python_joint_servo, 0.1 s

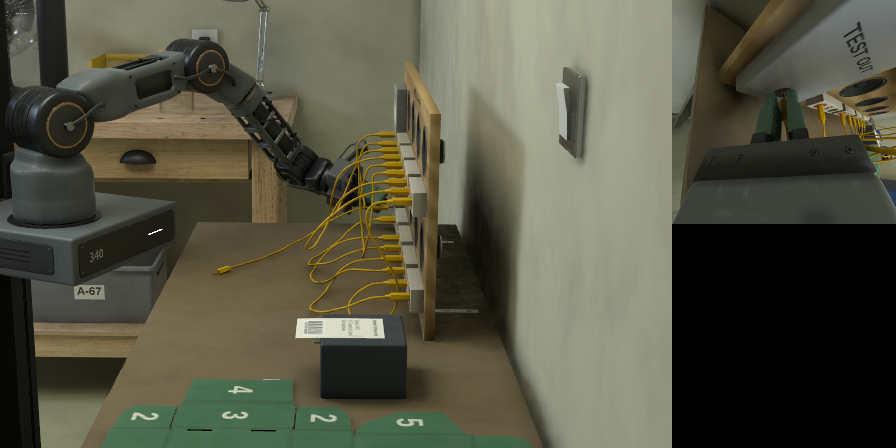R joints -69 70 67 87 -65 76, 442 521 64, 96 -2 -28, 23 -51 83, 11. Torso joints 504. Base. Camera 1282 -1488 568, -41 88 -25, 91 42 1
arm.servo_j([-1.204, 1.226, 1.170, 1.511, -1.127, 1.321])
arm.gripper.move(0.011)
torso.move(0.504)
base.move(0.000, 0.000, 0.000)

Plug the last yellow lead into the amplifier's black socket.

arm.servo_j([-1.198, 1.234, 1.154, 1.511, -1.123, 1.312])
arm.gripper.move(0.000)
